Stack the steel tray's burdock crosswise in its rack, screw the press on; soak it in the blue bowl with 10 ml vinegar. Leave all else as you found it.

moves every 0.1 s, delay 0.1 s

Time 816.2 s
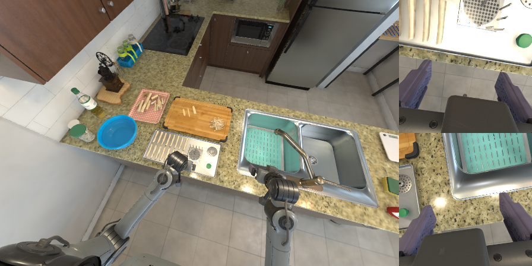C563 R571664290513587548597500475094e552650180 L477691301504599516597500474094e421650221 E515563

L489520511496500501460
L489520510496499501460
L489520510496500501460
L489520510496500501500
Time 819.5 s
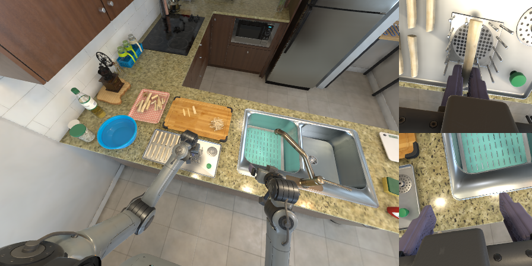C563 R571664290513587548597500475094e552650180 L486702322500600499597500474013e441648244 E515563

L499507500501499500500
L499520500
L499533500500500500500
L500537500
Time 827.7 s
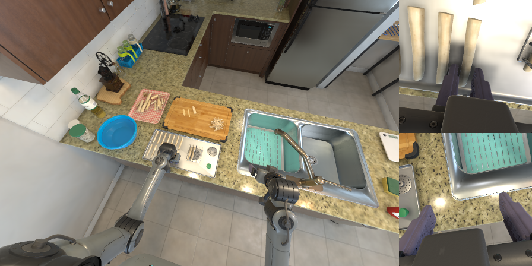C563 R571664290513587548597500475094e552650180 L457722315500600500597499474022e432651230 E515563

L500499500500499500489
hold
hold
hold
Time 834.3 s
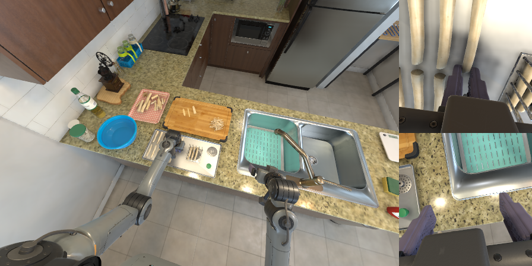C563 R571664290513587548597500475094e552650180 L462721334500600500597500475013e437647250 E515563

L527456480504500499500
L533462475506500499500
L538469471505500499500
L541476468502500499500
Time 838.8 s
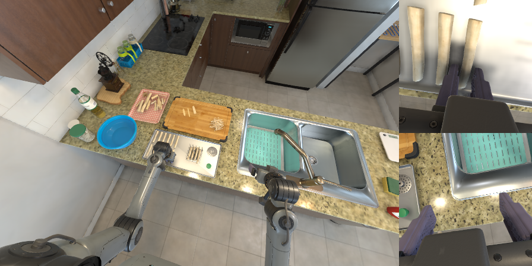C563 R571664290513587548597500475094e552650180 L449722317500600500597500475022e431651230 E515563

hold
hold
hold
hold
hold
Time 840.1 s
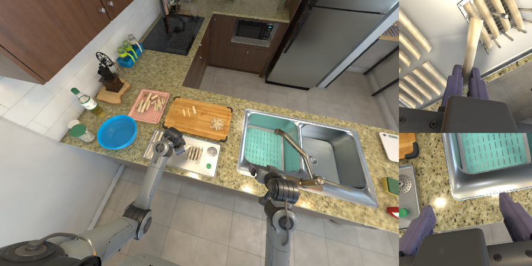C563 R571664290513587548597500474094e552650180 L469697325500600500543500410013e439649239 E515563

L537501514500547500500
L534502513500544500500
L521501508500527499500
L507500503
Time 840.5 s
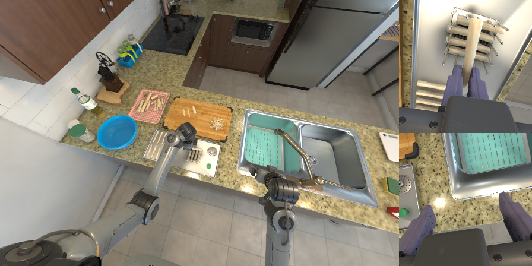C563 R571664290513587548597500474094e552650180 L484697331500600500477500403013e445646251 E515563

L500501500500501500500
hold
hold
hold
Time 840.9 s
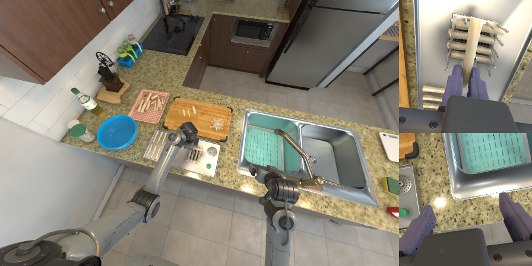C563 R571664290513587548597500475094e552650180 L485698331500600500474500403013e446645252 E515563

hold
hold
L499500500
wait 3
L500502500
L500506500
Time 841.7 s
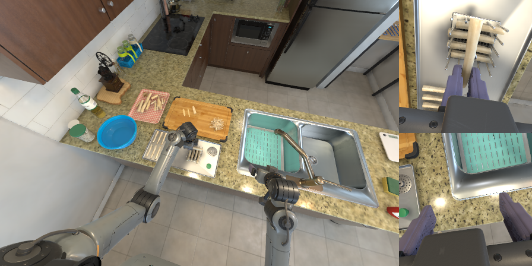C563 R571664290513587548597500475094e552650180 L484698331500600500474500403013e446645252 E515563

L500515501
L500523501
L500526500
L500527500
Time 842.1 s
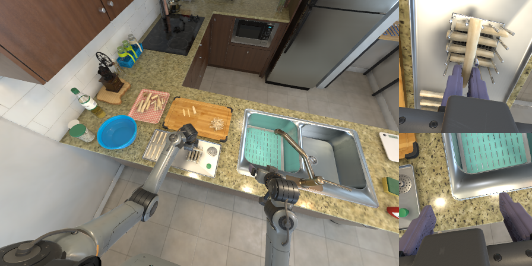C563 R571664290513587548597500475094e552650180 L484704331500600500475500403013e443645254 E515563

L500527500
L500524500500500499505
L500515500
L500505500500500500500
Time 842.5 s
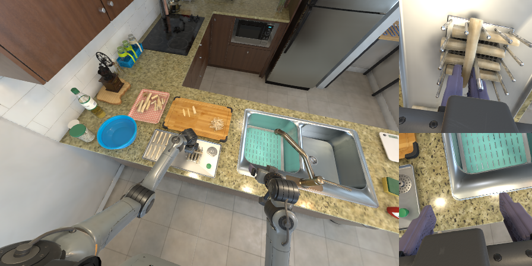C563 R571664290513587548597500475094e552650180 L484716331500600500474500403013e440644257 E515563

L500500500
hold
hold
hold
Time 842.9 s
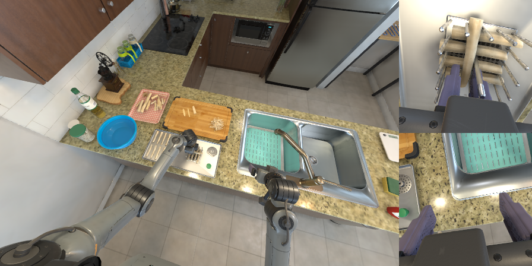C563 R571664290513587548597500475094e552650180 L484717331500600500475500403018e440644257 E515563

hold
L501473500
L499449501500497500500
L488457503500482500500
L476479503500465500500
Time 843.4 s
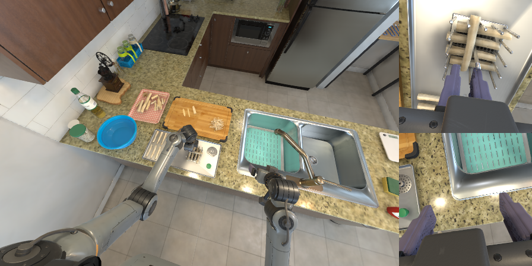C563 R571664290513587548597500475094e552650180 L484703332501600500480501402018e443645254 E515563

L468494505499454500500
L466503506499449500504
L465510507500446501500
L464517506500446501500
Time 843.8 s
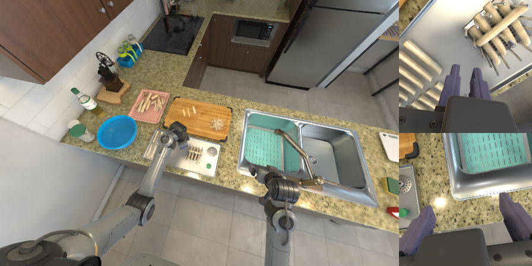C563 R571664290513587548597500475094e552650180 L470702334501600500550499413018e441647249 E515563

L465524507500447500500
L467527506500450500500
L479518503500470501500
L493506501500491501500
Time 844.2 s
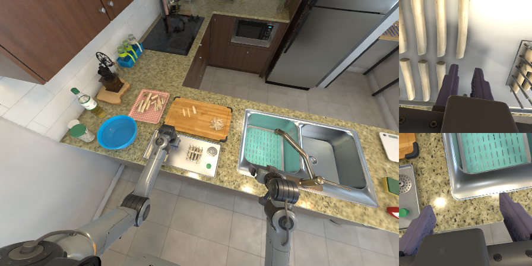C563 R571664290513587548597500475094e552650180 L455712336501600499596499472022e436647249 E515563

L501500501501499500500
L501500500
hold
L500502500
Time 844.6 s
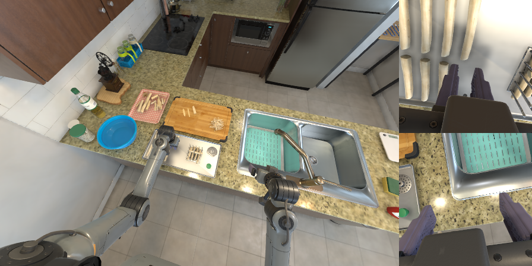C563 R571664290513587548597500475094e552650180 L455712337500600500597500475022e436647248 E515563

L499515500
L497527500
L498523500
L499512501
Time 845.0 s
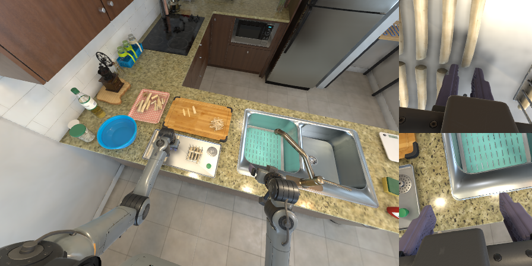C563 R571664290513587548597500474094e552650180 L454720336500600500597500475022e436647249 E515563

L500504501500500500500
hold
hold
L500500499500500500489
hold
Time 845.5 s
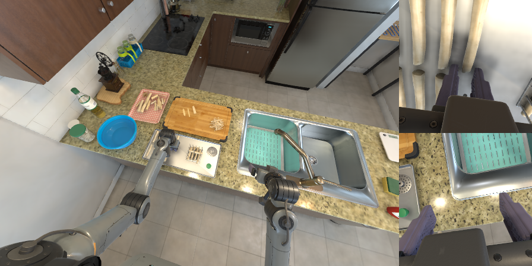C563 R571664290513587548597500475094e552650180 L454722337500600500597500475022e436647250 E515563

L500500500
hold
hold
hold
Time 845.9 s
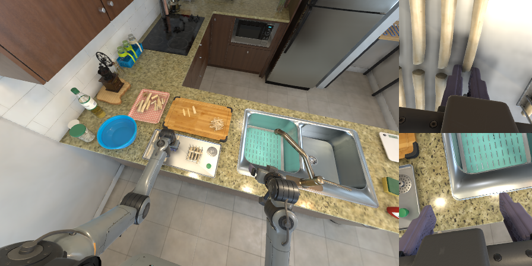C563 R571664290513587548597500475094e552650180 L454722337500600500597500475013e436647250 E515563

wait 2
L503474500500505500500
L508449501500511500500
L515447502500520500500
L521458502500530500500
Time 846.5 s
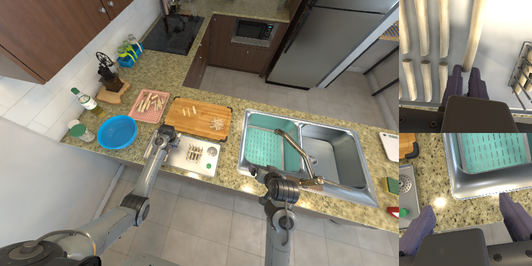C563 R571664290513587548597500475094e552650180 L456708337500600500593500463013e436647249 E515563

L523475502500541500500
L521491502500550500500
L521502501499553500500
L523506502500553500500
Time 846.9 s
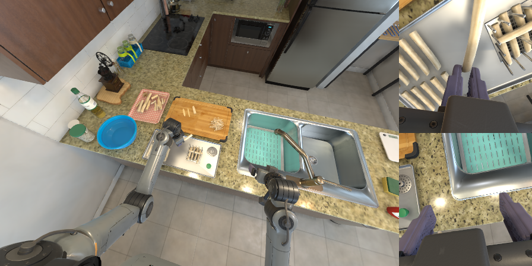C563 R571664290513587548597500475094e552650180 L466699338500600500550500413013e439646251 E515563

L525507502500553500500
L523507502500549500500
L514504501500530499500
hold
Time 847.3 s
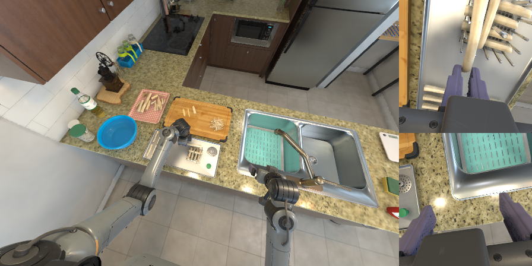C563 R571664290513587548597500474094e552650180 L476702339500600500477500403013e442644258 E515563

hold
hold
L500503500
L500507500
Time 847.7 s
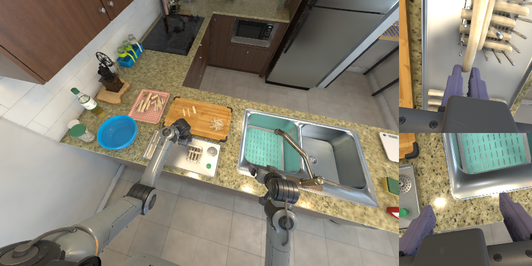C563 R571664290513587548597500475094e552650180 L476702339501600500474500403013e442643258 E515563

L500516500
L501524501
L500529500
L500527500500500500505
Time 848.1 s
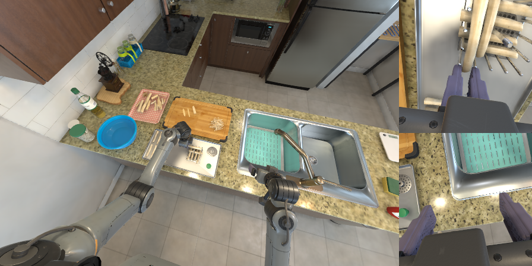C563 R571664290513587548597500474094e552650180 L476711339500600500475500403013e439643260 E515563

L499517500
hold
hold
hold
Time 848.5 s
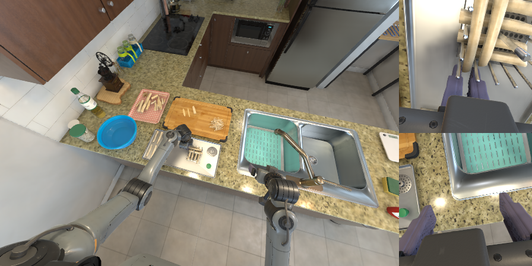C563 R571664290513587548597500475094e552650180 L476717339500600500475500403015e438642262 E515563

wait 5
L501500500
hold
L501500500
hold
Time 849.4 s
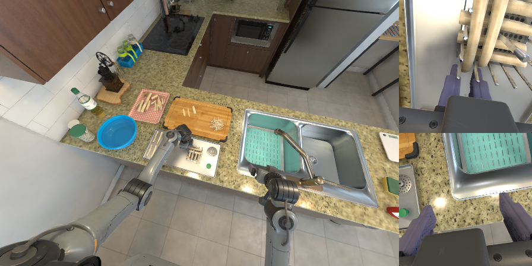C563 R571664290513587548597500475094e552650180 L476717339500600500475500403018e438642262 E515563

hold
L493487499500490500500
L485476497500478500500
L481484492500466500500
L481496489500455501504
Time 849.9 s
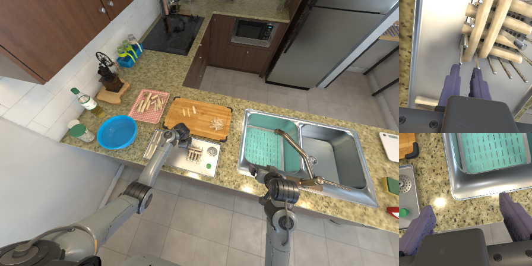C563 R571664290513587548597500475094e552650180 L473711338501600500490500400018e438644258 E515563

L480501487499451501500
L477502486500451500500
L466503479500454500500
L456504472500457500500
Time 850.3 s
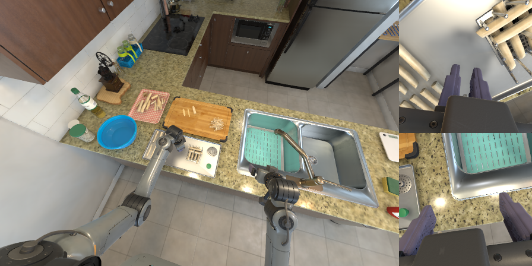C563 R571664290513587548597500475094e552650180 L464710333500600500559500419020e436648247 E515563

L452504470500460500500
L455504472500464501500
L472503483500478501500
hold
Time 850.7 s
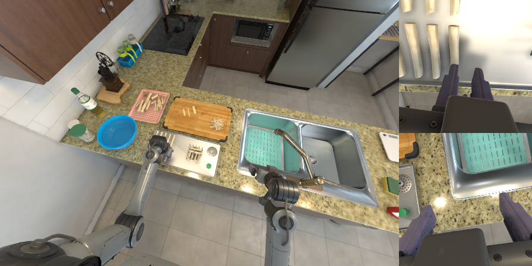C563 R571664290513587548597500475094e552650180 L444712320500600500595500469022e431651231 E515563

hold
L500500501
L499502500
L499514501
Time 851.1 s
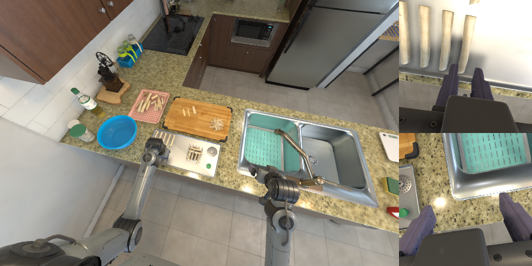C563 R571664290513587548597500475094e552650180 L442712319500600500597500475022e431651229 E515563

L499525502500500500500
L499522501
L500512500
hold
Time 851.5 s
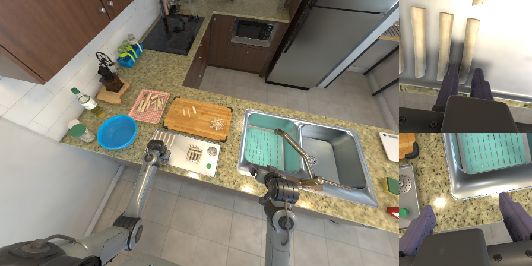C563 R571664290513587548597500475094e552650180 L441720319500600500597500475022e431651231 E515563

L500501500
L500500500500500500489
hold
hold
hold
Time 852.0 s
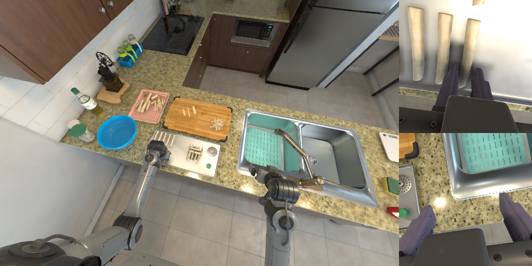C563 R571664290513587548597500475094e552650180 L441721319500600500597500475022e431651231 E515563

hold
hold
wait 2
L508478501500508500500
L517457503500518500500
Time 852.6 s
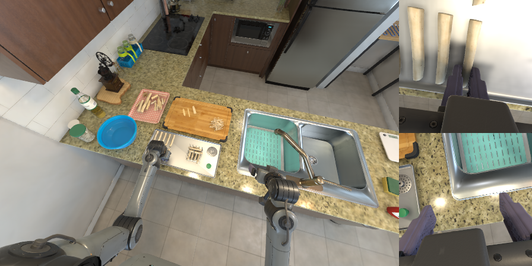C563 R571664290513587548597500475094e552650180 L441721319500600500597500475013e431651231 E515563

L527453505500528500500
L535459505499537500500
L540468506499543500500
L543478507500546500500
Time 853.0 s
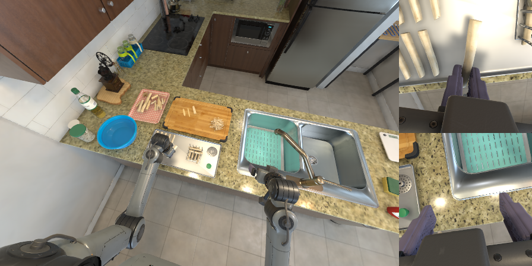C563 R571664290513587548597500474094e552650180 L453703321500600500578500438013e434650233 E515563

L544490507500547500500
L543498507500547500500
L544501507500548499500
L541502506500544499500
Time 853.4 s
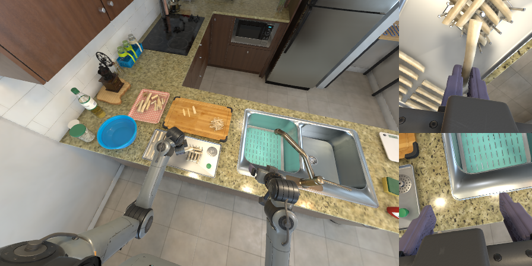C563 R571664290513587548597500474094e552650180 L472697324499600500517500402013e441649241 E515563

L525501503500527500500
L508500501500509500500
hold
L500500500
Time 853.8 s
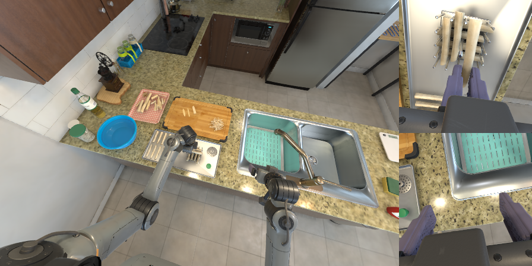C563 R571664290513587548597500475094e552650180 L483698326500600500474500403013e445647247 E515563

hold
L500503500
L499507500
L499519500
